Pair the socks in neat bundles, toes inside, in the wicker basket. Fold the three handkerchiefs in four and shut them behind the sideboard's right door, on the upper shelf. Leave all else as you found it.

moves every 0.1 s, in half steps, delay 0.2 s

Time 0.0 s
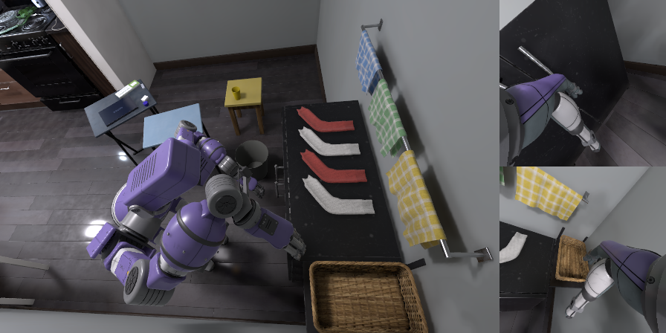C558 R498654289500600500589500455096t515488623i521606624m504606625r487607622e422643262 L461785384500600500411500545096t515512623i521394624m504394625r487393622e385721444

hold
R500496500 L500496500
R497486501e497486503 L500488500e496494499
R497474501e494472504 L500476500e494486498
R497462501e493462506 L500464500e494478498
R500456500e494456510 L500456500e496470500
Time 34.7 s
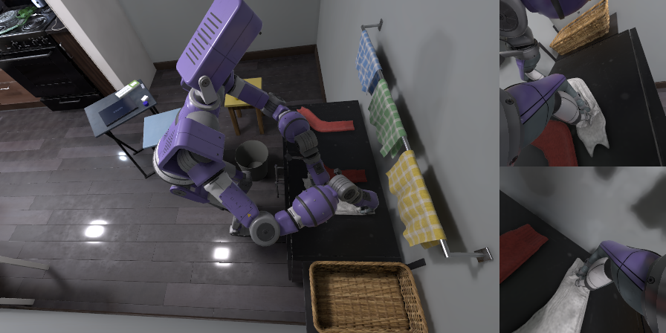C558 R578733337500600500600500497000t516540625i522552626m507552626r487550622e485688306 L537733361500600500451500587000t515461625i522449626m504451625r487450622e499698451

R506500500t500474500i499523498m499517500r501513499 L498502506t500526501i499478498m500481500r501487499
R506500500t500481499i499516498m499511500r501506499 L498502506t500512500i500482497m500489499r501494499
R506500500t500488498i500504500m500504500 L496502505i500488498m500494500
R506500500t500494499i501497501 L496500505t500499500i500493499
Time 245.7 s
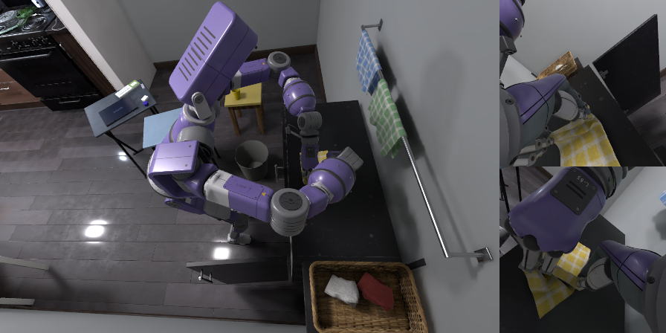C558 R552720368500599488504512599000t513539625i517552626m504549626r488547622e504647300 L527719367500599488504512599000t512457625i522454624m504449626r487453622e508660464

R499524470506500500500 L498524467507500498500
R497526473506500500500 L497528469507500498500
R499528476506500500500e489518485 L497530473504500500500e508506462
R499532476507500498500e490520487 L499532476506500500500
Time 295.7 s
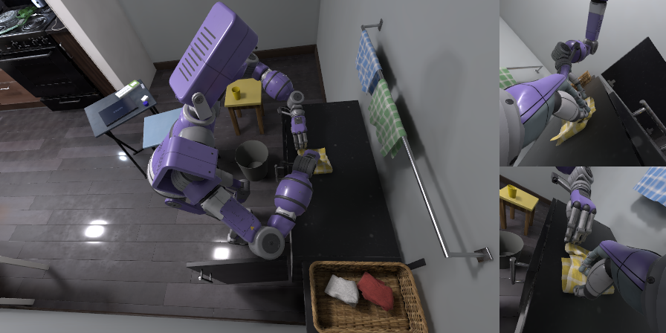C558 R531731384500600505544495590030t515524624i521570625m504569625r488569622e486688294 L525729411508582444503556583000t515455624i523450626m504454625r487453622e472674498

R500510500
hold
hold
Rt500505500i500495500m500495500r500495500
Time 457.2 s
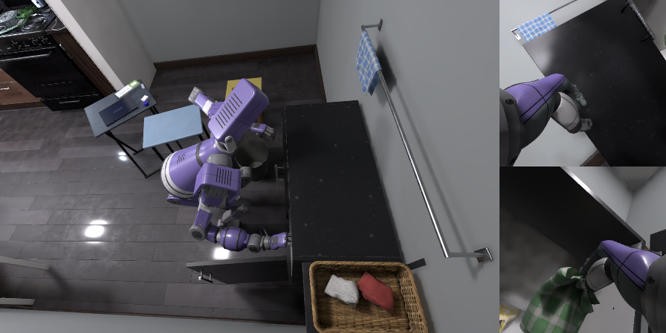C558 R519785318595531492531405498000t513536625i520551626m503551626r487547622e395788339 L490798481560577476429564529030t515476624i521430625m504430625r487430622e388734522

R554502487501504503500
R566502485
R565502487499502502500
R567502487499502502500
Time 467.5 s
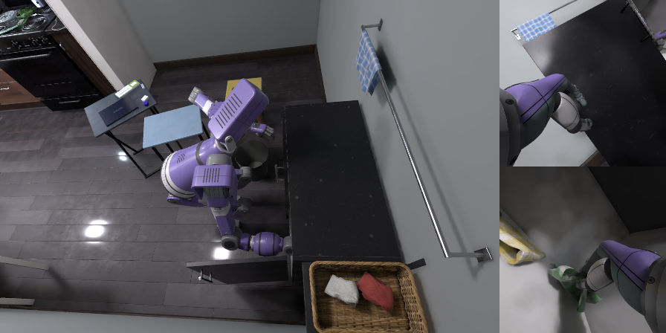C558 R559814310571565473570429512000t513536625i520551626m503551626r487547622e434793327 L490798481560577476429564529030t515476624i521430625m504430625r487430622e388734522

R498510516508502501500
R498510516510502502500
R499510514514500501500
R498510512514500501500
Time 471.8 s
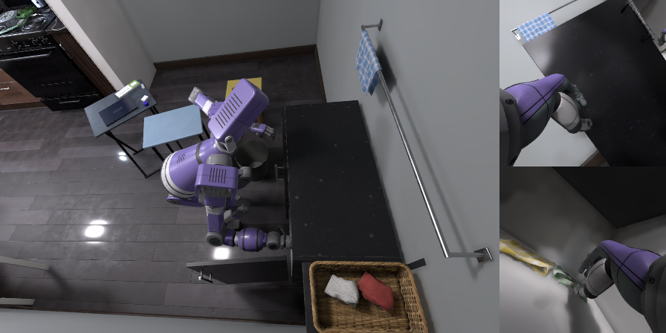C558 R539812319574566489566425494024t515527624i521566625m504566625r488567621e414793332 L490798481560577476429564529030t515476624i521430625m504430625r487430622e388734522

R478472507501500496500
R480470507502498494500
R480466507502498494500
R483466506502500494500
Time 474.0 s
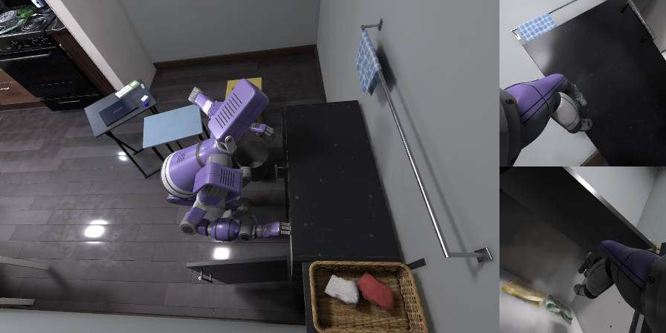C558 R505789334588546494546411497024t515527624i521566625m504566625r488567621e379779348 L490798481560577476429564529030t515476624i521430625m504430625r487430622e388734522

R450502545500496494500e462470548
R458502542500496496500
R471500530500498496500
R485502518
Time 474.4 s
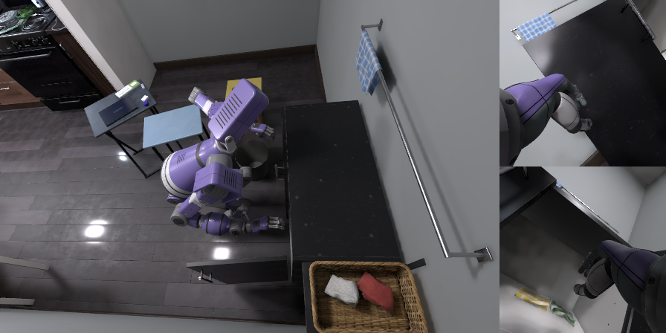C558 R494789343591542496542409499024t515527624i521566625m504566625r488567621e371773357 L490798481560577476429564529030t515476624i521430625m504430625r487430622e388734522

hold
hold
hold
hold
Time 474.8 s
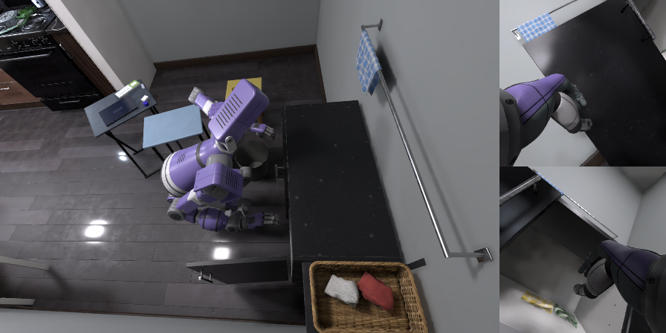C558 R492789345591541496541409499024t515527624i521566625m504566625r488567621e369771359 L490798481560577476429564529030t515476624i521430625m504430625r487430622e388734522

hold
R500496500 L500498500
R500490500e498490493 L500490500e494496498
R498482499e497482492 L498482499e491492496
R498474499e498478495 L498474499e491486496
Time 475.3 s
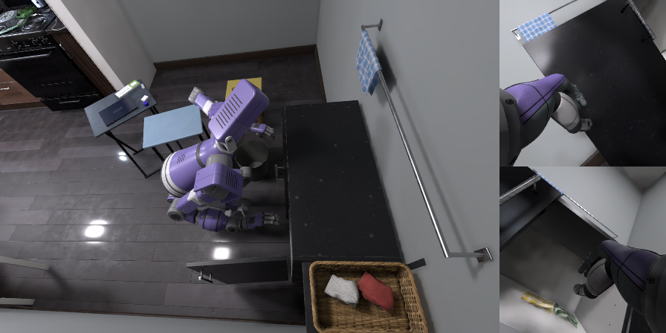C558 R492788345591541496541409499024t515527624i521566625m504566625r488567621e369770358 L490798481560577476429564529030t515476624i521430625m504430625r487430622e388734522

R500466500e498472495 L499464502e488480498
R500456500e496466494 L500456500499500497500e488472498
R500450500e496464494 L500450500e487468499
R500450500e496466494 L500450500e489468500
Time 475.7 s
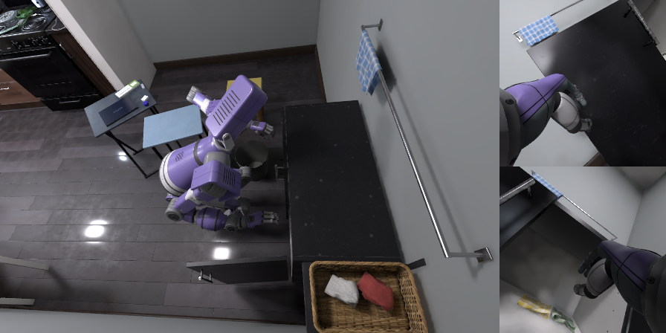C558 R492781345591541496540409499024t515527624i521566625m504566625r488567621e368764357 L489791481560577476429564529030t515476624i521430625m504430625r487430622e385729521

R500458500e498468495 L500458500e491470501
R500462500501500498500e499468497 L500462500e493474502
R500458500e499466497 L500458500e493470502
R500460500e498466495 L500460500e495470502
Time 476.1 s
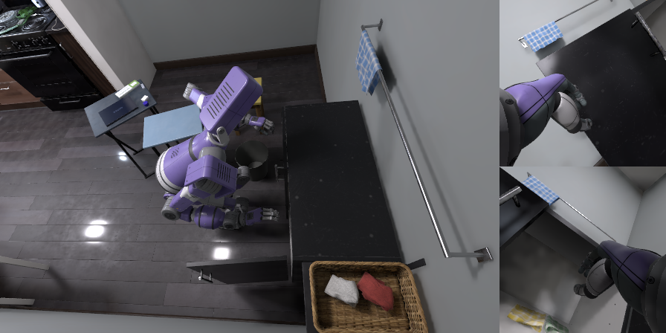C558 R492770345592540496540408498024t515527624i521566625m504566625r488567621e367757356 L489779480561576476430565529030t515476624i521430625m504430625r487430622e383723521

R500464500e500468496 L500464500e496472500
R500460500e499466497 L500460500e496470500
R500458500e499466497 L500458500e496468500
R500458500e499466497 L500458500e496470500
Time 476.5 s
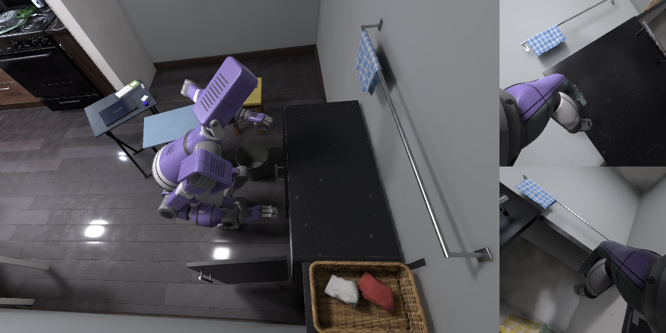C558 R492762345592540496540408498024t515527624i521566625m504566625r488567621e367750355 L489772481560576476430565529030t515476624i521430625m504430625r487430622e382716521

R500462500e499468497 L500462500e496472500
R500466500e499468497 L500464500e497472501
R500460500e500466496 L500460500e497468501
R502460501e499466497 L500460500e497468501
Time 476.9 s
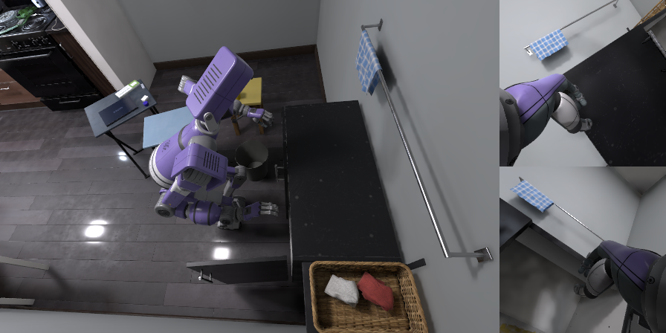C558 R492753345592540496540408498024t515527624i521566625m504566625r488567621e367742355 L490763480561576476430565529030t515476624i521430625m504430625r487430622e381710521

R500460500e499466497 L500462500e497468501
R500462500e499466497 L502462501e497470501
R500460500e499466497 L502460501e497468501
R500460500e499466497 L500460500e497466501
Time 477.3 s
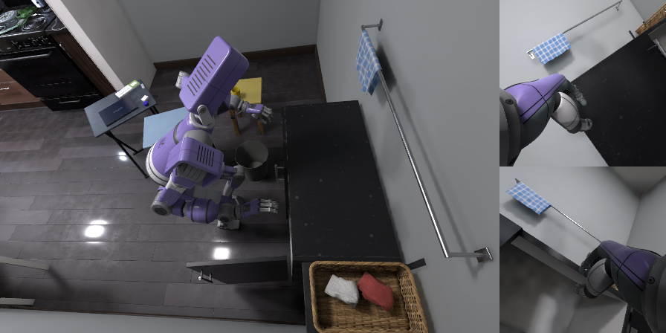C558 R492745345592540496540408498024t515527624i521566625m504566625r488567621e366735354 L490754481560576476430565529030t515476624i521430625m504430625r487430622e380703522

R500460500e499466497 L500460500e497466501
R500460500e499466497 L500460500e497466501
R500458500e499466497 L500458500e497466501
R500460500e499466497 L500460500e497466501
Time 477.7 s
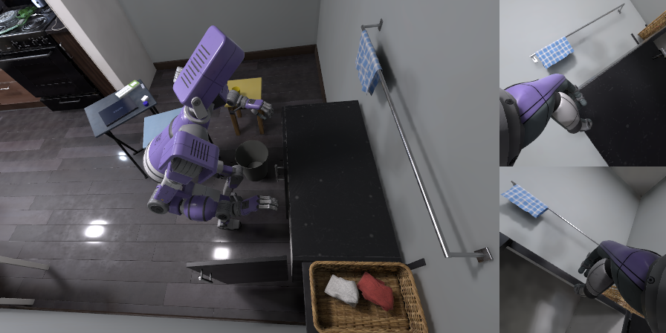C558 R492736345592540496540408498024t515527624i521566625m504566625r488567621e366727354 L490745481560576476430565529030t515476624i521430625m504430625r487430622e380695522

R500460500e499466497 L500460500e497466501
R500460500e499466497 L500460500e497466501
R500464500e499466497 L500464500e499468502
R500470500499500502500e501466498 L498470499e500470500
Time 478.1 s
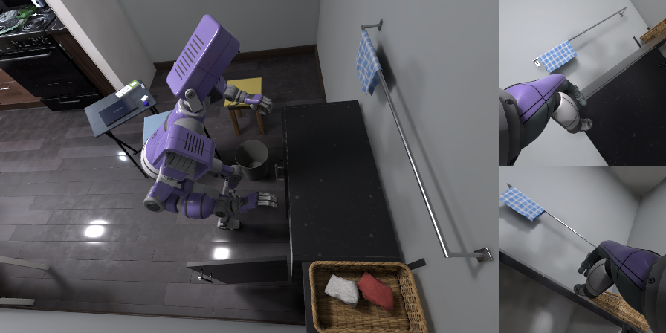C558 R492727345592540496540408498024t515527624i521566625m504566625r488567621e366720353 L490736481561576476430565529030t515476624i521430625m504430625r487430622e379688522

R500480500e500472500 L498480499501500503500e500476500
R500488500e500484500 L500488500e500486500
Re500494500 Le500496500
hold
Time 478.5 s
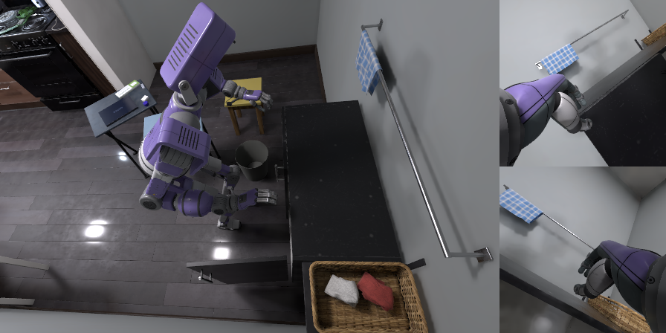C558 R492721345591541496541409498024t515527624i521566625m504566625r488567621e366714353 L490731481560577476429564529030t515476624i521430625m504430625r487430622e379683522

hold
R513488510500498500500t500499500i500502500m500502500r500501500 L517490500497498497500t500502500i500499500m500498500r500498500
R530476522501496498500t500493500i500507500m500507500r500507500 L534482500497496492500t500504500i500496500m500496500r500496500
R547464533500496496500 L551474501495494490500
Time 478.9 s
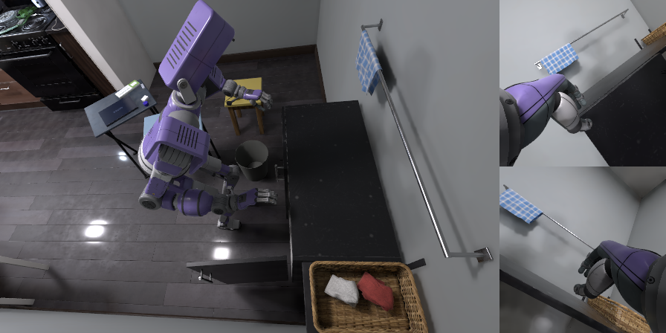C558 R493720346591541497541409499025t515527624i521567625m504566625r488567621e367715352 L491730481560576476430565528031t515476624i521430625m504430625r487430622e380684522

R557456541500494496500 L563464499496492488500
R558452544500494496500 L566460500495492485500
R558452544500494496500 L566458500495492485500
R555452545501494496500 L562458500494492487500
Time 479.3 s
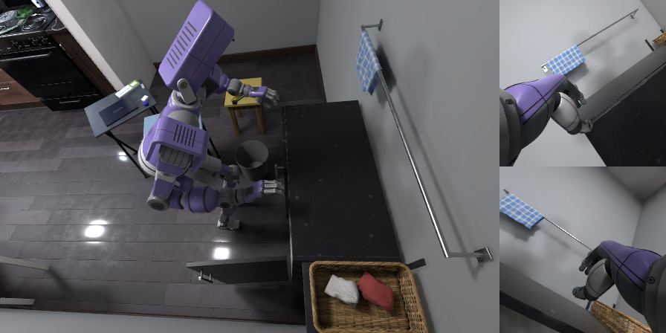C558 R504712355592538500538408500038t515520624i521573625m504573625r487574621e377722353 L504723481568569477435572523038t515479624i521426625m504427625r487426622e386695519

R557450548501494496500 L562456500494490487500
R554450549500494496500 L560454500495490485500
R552450548500494496500 L556452500495492485500
R550450549500496496500 L551450501497492486500
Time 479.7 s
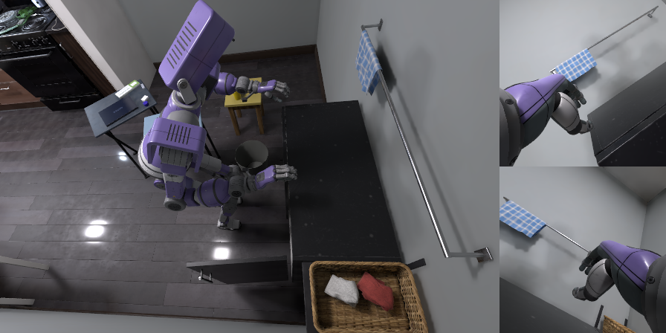C558 R515702364593536504536407501038t515520624i521573625m504573625r487574621e393729356 L516714481575562479440578516038t515480624i521426625m504427625r487426622e396707514

R548448553500498494500 L551446502497492486500
R546446554500500494500 L549442502499494487500
R546444554500502496500e577508549 L544438502498494489500
R545442556500502496500e577502539 L542434501496494488500
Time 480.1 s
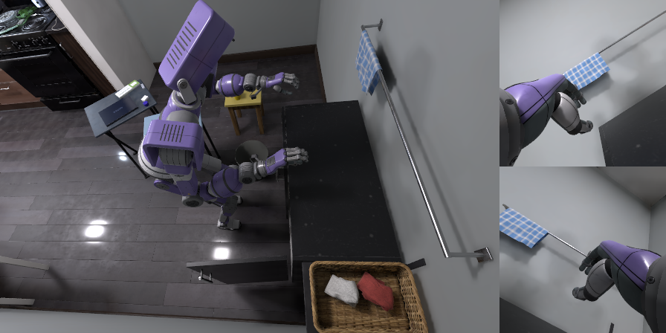C558 R527690377595532506532405502038t515520624i521573625m504573625r487574621e409733365 L529701482583553483448585511038t515480624i521426625m504427625r487426622e407714510

R543444555500500494500e575496527 L540434501497494486500
R542442557500500494500e577492523 L540430501499492487500
R542442557500502494500e578488520 L540430501499492487500
R542442557500502494500e580482514 L540428501499494487500
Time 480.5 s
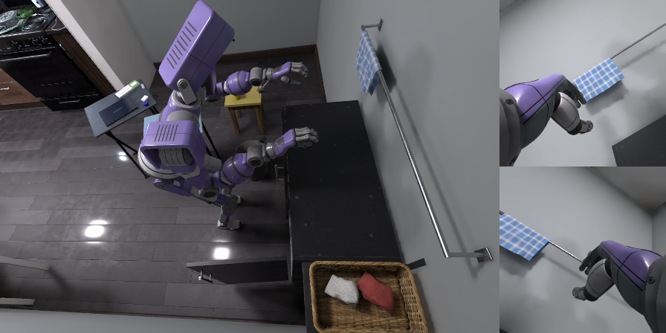C558 R535679388596528505528404502038t515520624i521573625m504573625r487574621e425732373 L538689483588546485455589508038t515480624i521426625m504427625r487426622e420719506

R542446557e578478509 L540432503498494489500
R542446557500500496500e579474507 L540432501499492487500
R543450555500502494500e578470503 L540436501499492487500
R546452554500502494500e578464498 L543440500496494488500
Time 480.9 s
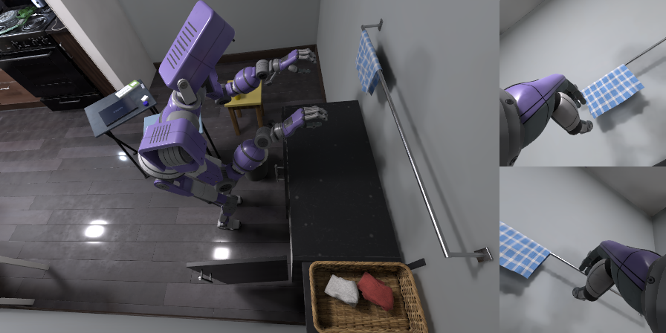C558 R545665402597524503524403501038t515520624i521573625m504573625r487574621e443727376 L548671483593536491465593504038t515480624i521426625m504427625r487426622e435720502

R547454555500500494500e577458495 L547444501496494488500
R550458554500500496500e575454499 L551446501499494487500
R551466552500502496500e568452503 L552452499499494487500
R557466552e567444505 L556456498498496489500
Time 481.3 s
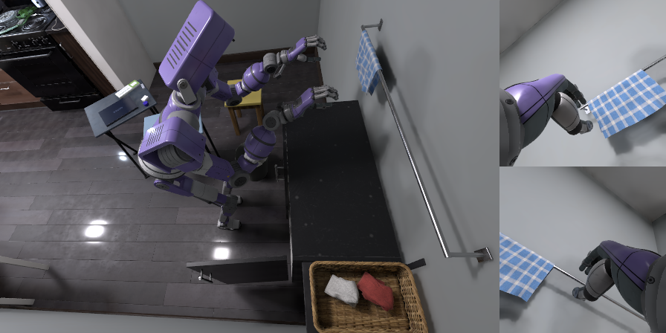C558 R554656413598520502520402501038t515520624i521573625m504573625r487574621e460718377 L557659484596528494472596501038t515480624i521426625m504427625r487426622e450717496

R565468549501502498500e569436505 L563462499499498491500
R571474545501504498500e570426501 L568466496500500494500
R573478539499504497500e565420497 L568470496500500494500
R564480529499504497500e554424499 L559474497498500493500
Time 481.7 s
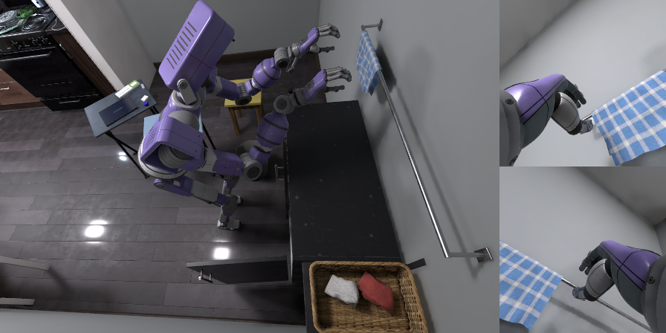C558 R569648425598518499518402500038t515520624i521573625m504573625r487574621e475705378 L572649484598520496480598501038t515480624i521426625m504427625r487426622e464711493

R548488521e535442503 L544484498
R525494512e518468505 L522490498501500498500
Re508488501
hold
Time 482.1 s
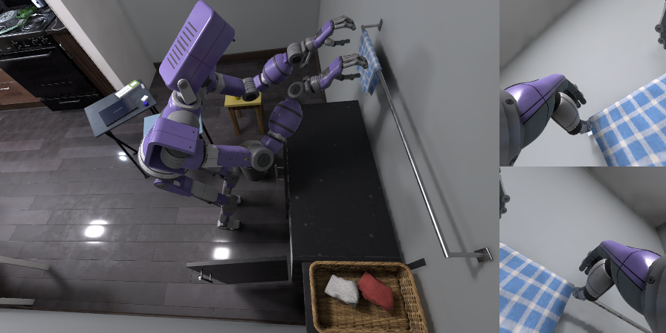C558 R579645430599516497516401500038t515520624i521573625m504573625r487574621e483692379 L582645483598517496483598500038t515480624i521426625m504427625r487426622e471705491

hold
R504502500 L504500500
R511504498500502500500e508488497 L511502500
R518504498e511480494 L517504500
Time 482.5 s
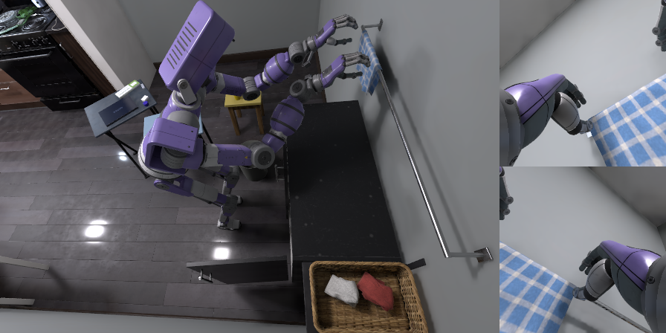C558 R580645430599517497517401500038t515520624i521573625m504573625r487574621e483692379 L582645483598517496483599501038t515480624i521426625m504427625r487426622e471705491

R520504497e511478494 L520504499
R522504498e510478495 L522502498
R522504498e510480497 L522504498
R522504498e510480497 L522504498
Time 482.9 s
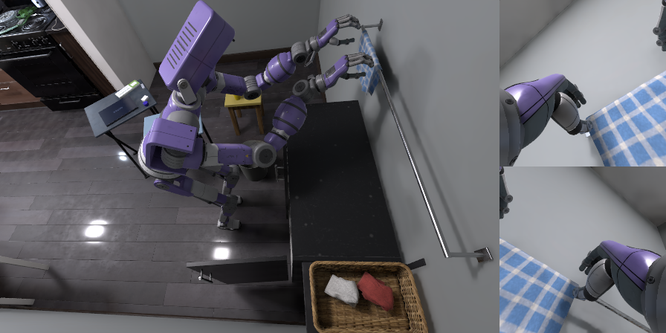C558 R584646430599517496517401500038t515520624i521573625m504573625r487574621e486687378 L587646483598517496483599501038t515480624i521426625m504427625r487426622e474702490

R522502498e509478499 L522504500
R522504500e508478501 L520504499
R522504500e507478503 L520504499
R518502498e506480502 L518504498
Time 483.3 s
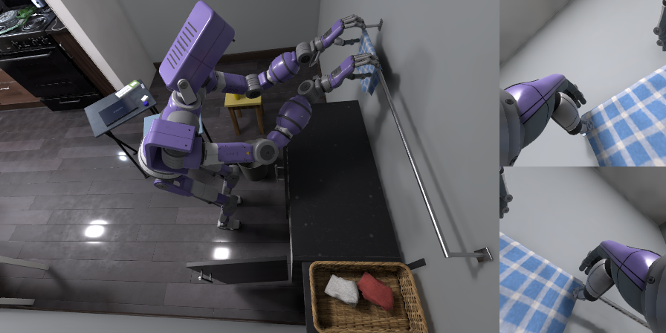C558 R589647429599517496517401500038t515520624i521573625m504573625r487574621e488682378 L591646483598517496483599501038t515480624i521426625m504427625r487426622e476700490

R513502501e504482500 L513500499
R506502500 L507502498
R503500499
hold
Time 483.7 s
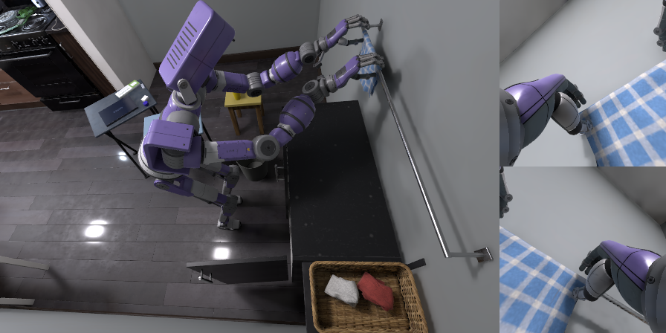C558 R592647430599516496516401500038t515520624i521573625m504573625r487574621e489679378 L594647483598517496483599501038t515480624i521426625m504427625r487426622e478698489

hold
Rt500502500i500498500m500499500r500499500 Lt500498500i500501500m500502500r500502500
Rt500505500i500495500m500495500r500495500 Lt500495500i500504500m500505500r500506500
hold
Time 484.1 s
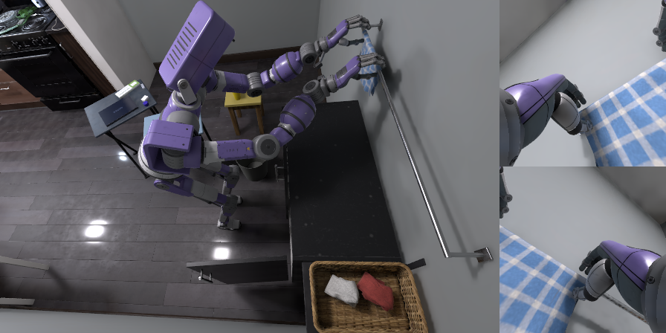C558 R592647429599517496517401500038t515520624i521573625m504573625r487574621e489678378 L594647483598517496483599501038t515479624i521426625m504427625r487426622e478698489

Rt500504500i500495500m500495500r500495500 Lt500496500i500504500m500505500r500506500
Rt500504500i500495500m500495500r500495500 Lt500497500i500504500m500505500r500506500
Ri500495500m500495500r500495500 Lt500497500i500504500m500505500r500506500
Rt500504500i500495500m500495500r500495500 Lt500497500i500504500m500505500r500506500
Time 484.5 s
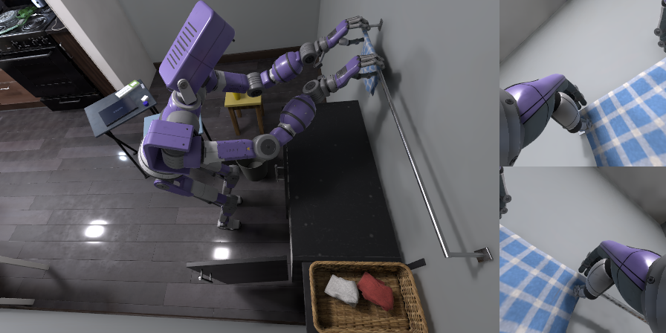C558 R592647429599517496517401500025t515526624i521566625m504566625r487567621e489679378 L594647483598517496483599501026t515474624i521432625m504434625r487435622e478698489

Rt500504500i500495500m500495500r500495500 Lt500496500i500504500m500505500r500506500
Rt500504500i500495500m500495500r500495500 Lt500496500i500504500m500505500r500506500
Rt500504500i500495500m500495500r500495500 Lt500496500i500504500m500505500r500506500
Rt500504500i500494500m500495500r500495500 Lt500496500i500504500m500505500
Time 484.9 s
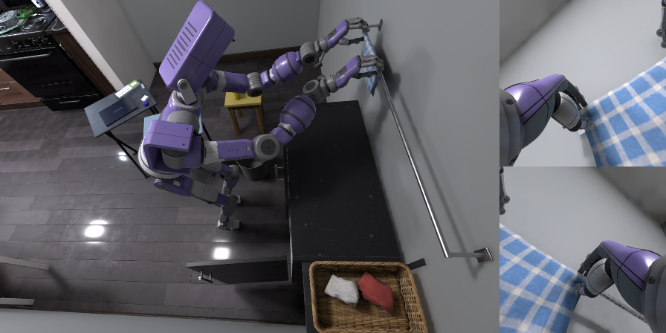C558 R592647429599517496517401500016t515530624i521561626m504561625r487561621e489679378 L594647483598517496483599501018t515470624i521436625m504439625r487441622e478698489

Rt500505500i500494500m500495500r500495500 Lt500496500i500505500m500505500r500500499
Rt500507499i500493499m500494499r500495500 Lt500495500i500505500m500506499
Rt500503499i500491498m500493499r500495500 L502502501t500493500i500505500m500507499
Ri500496499m500494499r500499500 Lt500496500i500506500m500503499
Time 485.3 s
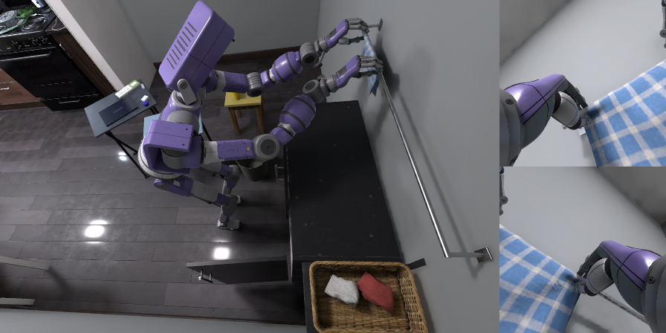C558 R592647430599517496516401500012t515530625i521557627m504557627r487555622e489679378 L594647483598517496483599501011t515469625i521442625m504442627r487443622e478698489

Rt500511497i499492497m500496497r500498499 Lt500497499i500507499m500503498
Rt501519495i499489496m501494496r500497499 Li500508499
Rt502524493i499486495m501493496r501497499 Lt500488497i500507498m500506498
Lt501481495i499510496m500507497r500501500
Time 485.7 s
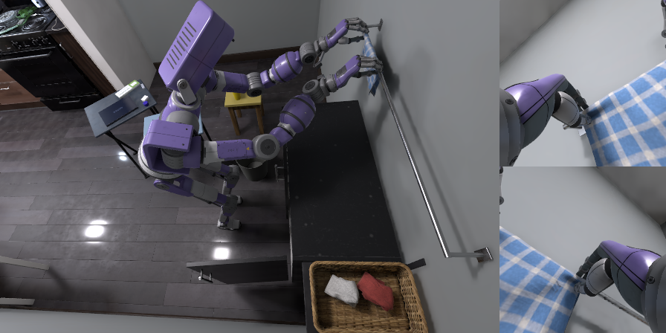C558 R592647429599516496516401500011t515530625i521556627m503556627r487554622e489678378 L594647483599517496483599501011t515469626i521443627m504443627r487443621e478698489

Lt502475492i499513494m501509496r501502499
Rm500492496 Li499513494m501509496
Lt502475492
hold
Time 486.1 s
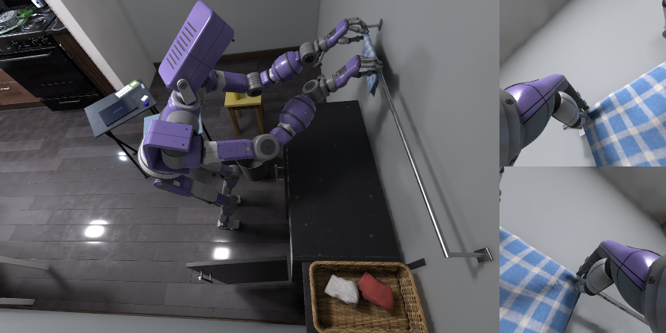C558 R592647429599516496516401500011t515530625i521556627m504556627r488554622e489679378 L594647483599517496483599501009t515468626i522443627m504444627r488445621e478698489

hold
L502502501
R502504501
R500502500e502492490 L500502500
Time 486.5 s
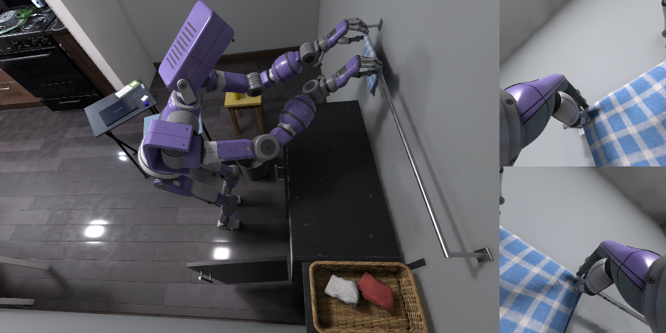C558 R592647429599516496516401500011t515530625i521556627m503556626r488554622e489679378 L594647483598517496483599501009t515467626i522443627m504443627r488445621e478698489

R497502501e504490489 L498502499
R496502500e502494490 L497500501
R493502502e502498490 L496500500
R493500502e502496490 L494500500
